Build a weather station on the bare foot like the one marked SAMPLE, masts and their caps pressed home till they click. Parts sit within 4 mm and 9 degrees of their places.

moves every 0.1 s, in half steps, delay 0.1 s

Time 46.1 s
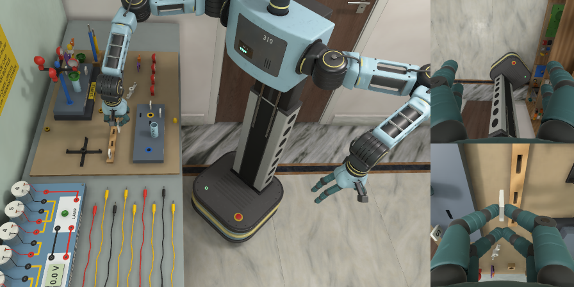C552 R432757477498598520400499493000t519491630i519508631m481505630r481495630e447673534 L610724384500600501400500491112t519566631i519434631m481434631r481566631e665659437

R566488600502500498500
R558500585
R548512570
R531524548
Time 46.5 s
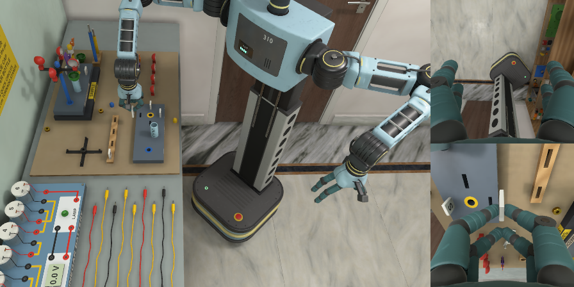C552 R443755493498598520400499493000t519491630i519508631m481505630r481495630e448671552 L610723384500600500400500491112t519566631i519434631m481434631r481566631e665659436

R516530528
R506524513
R503514504
hold
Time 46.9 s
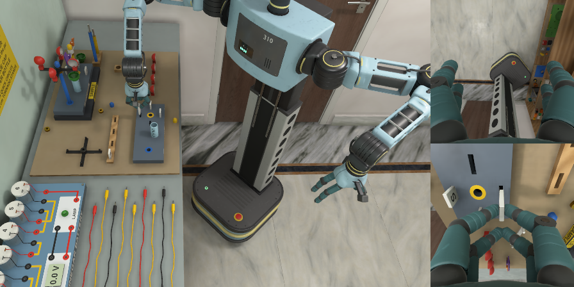C552 R446760499498598521400500493000t519491630i519508631m481505630r481495630e449672557 L610724384500600500400500491112t519566631i519434631m481434631r481566631e665659436

hold
hold
R503506504498498500500
R503514504
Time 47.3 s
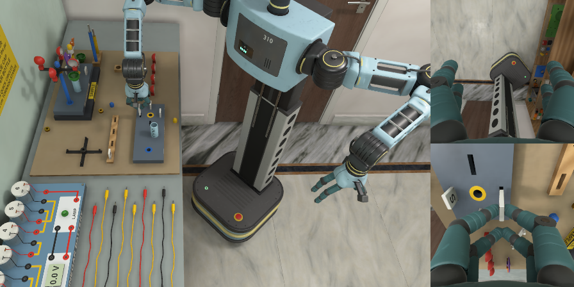C552 R446760499499598521400500493000t519491630i519508631m481505630r481495630e449673556 L610724384500600500400500491112t519566631i519434631m481434631r481566631e665659436

R503518504e497496496
R501516504e499498494 Le500500500
R501510504
R500506502
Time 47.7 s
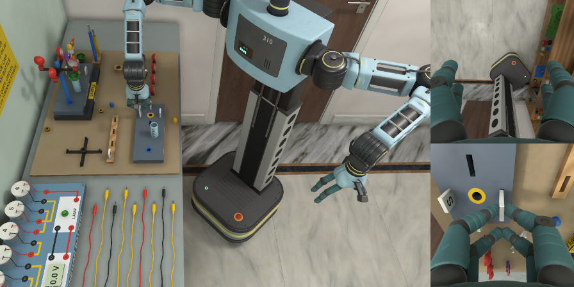C552 R447763500498598520400500492000t519491630i519508631m481505630r481495630e449673556 L610723384500600500400500491112t519566631i519434631m481434631r481566631e665660436

R500504502
hold
hold
hold
R502508502
